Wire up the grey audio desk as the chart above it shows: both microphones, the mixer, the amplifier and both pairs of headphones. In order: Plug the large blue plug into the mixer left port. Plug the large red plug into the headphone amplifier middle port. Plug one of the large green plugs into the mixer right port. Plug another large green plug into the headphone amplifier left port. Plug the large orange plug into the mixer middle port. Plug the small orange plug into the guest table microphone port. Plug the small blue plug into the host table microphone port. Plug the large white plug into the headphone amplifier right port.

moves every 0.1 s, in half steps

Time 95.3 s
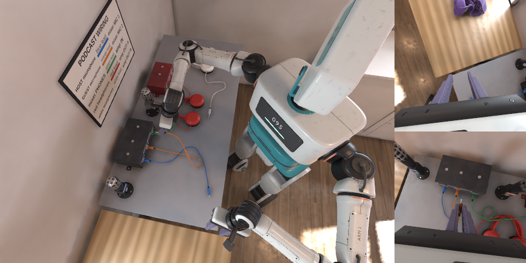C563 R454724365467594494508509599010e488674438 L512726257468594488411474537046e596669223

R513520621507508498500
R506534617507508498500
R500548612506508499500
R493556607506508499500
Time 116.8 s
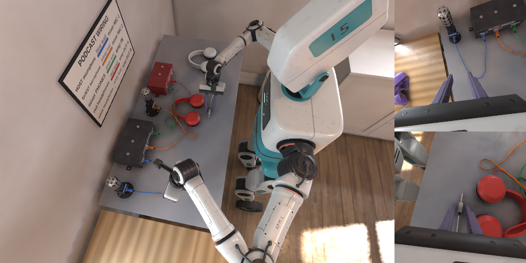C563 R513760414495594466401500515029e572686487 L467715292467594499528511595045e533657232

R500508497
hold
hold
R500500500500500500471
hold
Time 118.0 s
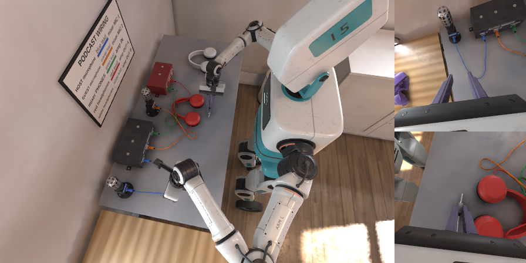C563 R513761414495594466401500515012e572686487 L467715292467594499528511595045e533657232

R498458503503504500500
R492438514506512499500
R483424527510520500500
R476426542513532503500
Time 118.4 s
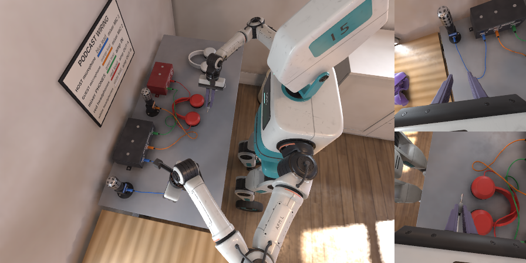C563 R511748417491595471403499524012e571682489 L467715292467594499528511595045e533657232

R469434555516542502500
R466442562516546505500
R463452565513550506500
R460468573509554505500
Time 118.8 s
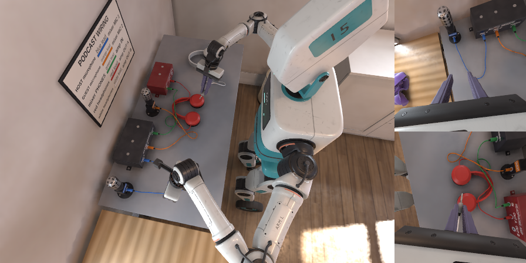C563 R504735430480597487418491556012e572676490 L467715292467594499528511595045e533657232

R458482579505558504500
R455492579502560504500
R455498579499558504500
R456506580496558505500
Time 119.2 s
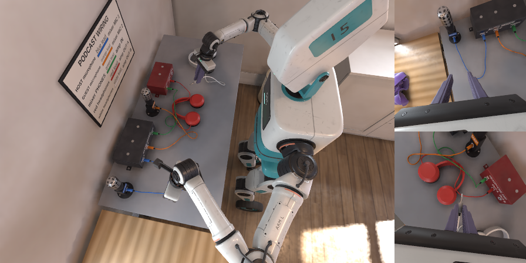C563 R494732448475597498451489586012e574675491 L467715292467594499528511595045e533657232

R456514580495558506500
R456532577494556508500
R460550573493552509500
R461560568491548511500
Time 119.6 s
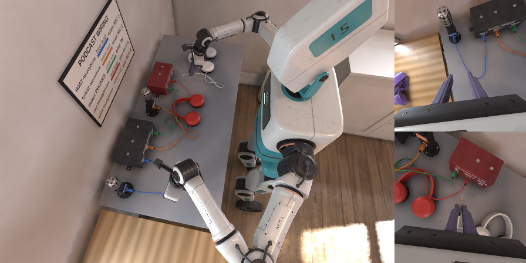C563 R485739465470595504492493599012e574677491 L467715292467594499528511595045e533657232

R460564560491544508500
R458558546492532507500
R459548532496518505500
R465534518499508504500
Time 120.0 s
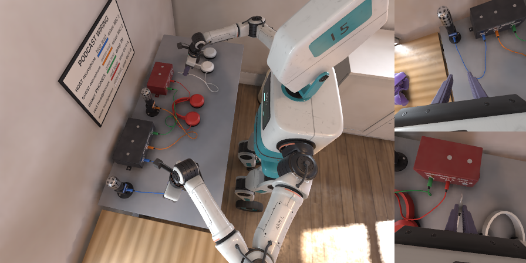C563 R476751476468594506518500598012e571682488 L467715293467594499528511595045e533657232

R474522507e479506491
R486512502
R496502499500500500500
hold
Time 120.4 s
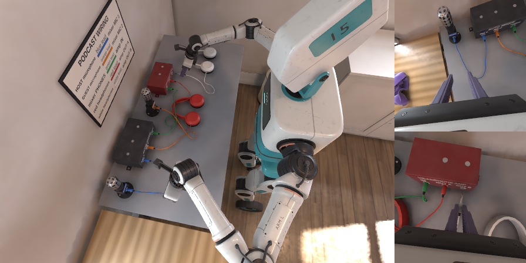C563 R472754478467594507519500598012e568683487 L467715292467594499528511595045e533656232

hold
hold
R494502501
R490504503
R488506503
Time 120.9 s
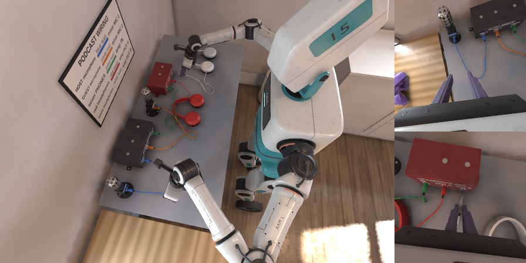C563 R471755478467594507519500598012e567683486 L467715292467594499528511595045e533656232

R485506503502500501500
R483504502
R485500503
R488500503
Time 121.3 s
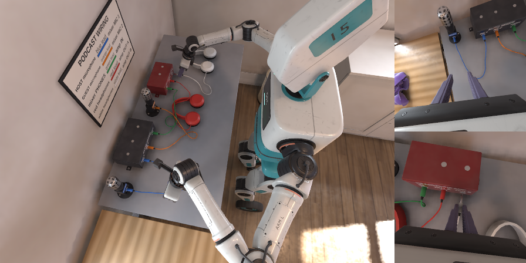C563 R468756478467594507519499598012e564684485 L467715292467594499528511595045e533656232

R488500503
R485500503
R476498504
R476500504
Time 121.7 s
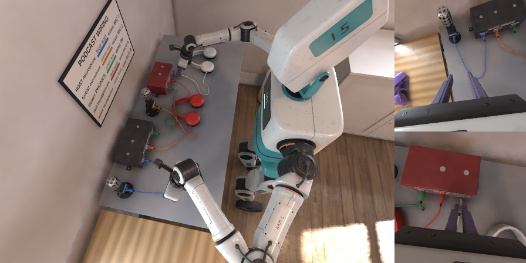C563 R465756479467594507519499598012e561685483 L467715293467594499528511595045e533656232

R471498505500500503500
R467500507
R468500505501500506500
R466500504 L497502500
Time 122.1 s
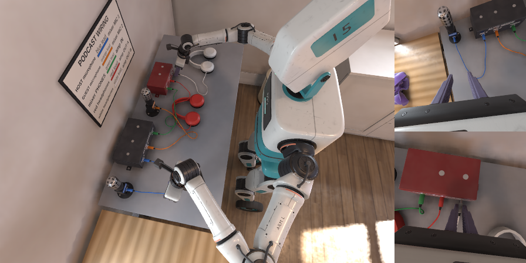C563 R462755480469595507519499598012e557685481 L467715292467594499528511595045e533656232

R469502503
R480500502
R488500503
R494502501
